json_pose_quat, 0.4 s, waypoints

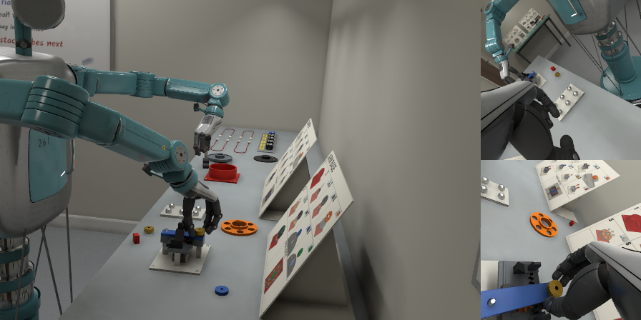R 555 -84 82, 0 0 -100, 71 71 0, 28, tips 15 25 125, 23 68 126, 6 68 126. L 469 397 146, 0 0 -100, 18 98 0, 20, tips 17 -22 106, 17 -72 107, 6 -43 74. Base. Camera 733 -1152 533, -8 97 -24, 99 10 7
{"right": {"position": [0.555, -0.084, 0.082], "rotation": [0.000, -0.381, -0.924, 0.000], "gripper": 0.028, "thumb": [0.015, 0.025, 0.125], "index": [0.023, 0.068, 0.126], "middle": [0.006, 0.068, 0.126]}, "left": {"position": [0.469, 0.397, 0.146], "rotation": [0.002, -0.089, -0.996, 0.001], "gripper": 0.020, "thumb": [0.017, -0.022, 0.106], "index": [0.017, -0.072, 0.107], "middle": [0.006, -0.043, 0.074]}, "base": [0.000, 0.000, 0.000]}

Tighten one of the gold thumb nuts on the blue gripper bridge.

{"right": {"position": [0.555, -0.083, 0.082], "rotation": [0.002, -0.400, -0.917, 0.001], "gripper": 0.006, "thumb": [0.016, 0.034, 0.124], "index": [0.024, 0.061, 0.125], "middle": [0.006, 0.062, 0.126]}, "left": {"index": [0.016, -0.072, 0.107]}}
